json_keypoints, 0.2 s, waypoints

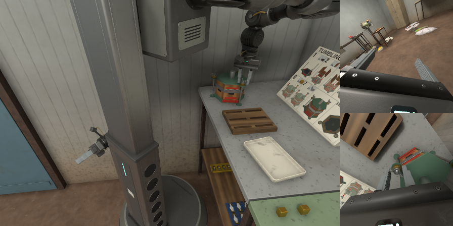R 470 -166 991, 0 0 -100, -22 97 0, 32. L -285 220 747, -99 -1 -14, 8 77 -63, 110. Base. Camera -399 -533 1422, 57 59 -57, 70 -71 -5
{"right": {"points": [470.0, -166.1, 1110.8, 475.5, -191.4, 990.8, 463.8, -140.7, 990.9]}, "left": {"points": [-166.3, 221.3, 764.0, -279.7, 270.2, 705.7, -290.6, 170.3, 788.1]}, "base": [0.0, 0.0, 0.000]}

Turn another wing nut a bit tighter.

{"right": {"points": [472.5, -166.9, 1110.7, 477.9, -195.9, 990.8, 466.2, -138.5, 990.7]}, "left": {"points": [-165.7, 221.0, 764.2, -279.1, 269.9, 706.0, -290.0, 170.0, 788.5]}, "base": [0.1, 0.0, 0.000]}
